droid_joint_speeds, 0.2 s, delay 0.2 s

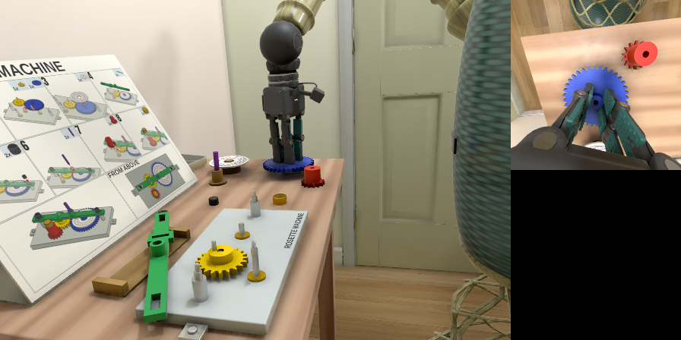R joints 145 25 38 132 -58 -48 89, 517 -84 44, 0 0 -100, 31 95 0, 19. Torso joints 440. Camera 272 726 268, 36 -89 -29, -93 -35 -8

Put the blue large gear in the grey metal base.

[-0.04, -0.32, 0.35, -0.29, 0.33, -0.13, 0.06, 0.85, 0.004]
